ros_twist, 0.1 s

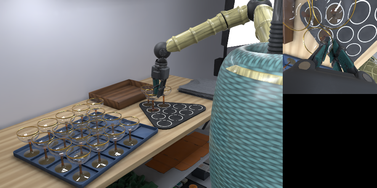R 737 -328 116, 11 2 -99, -98 -15 -12, 11. Camera -215 770 631, 66 -67 -34, -72 -69 -3

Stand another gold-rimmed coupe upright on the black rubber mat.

twist: {linear: {x: 0.000, y: -0.006, z: -0.005}, angular: {x: 0.00, y: 0.00, z: 0.00}}
gripper: {position: 0.036}
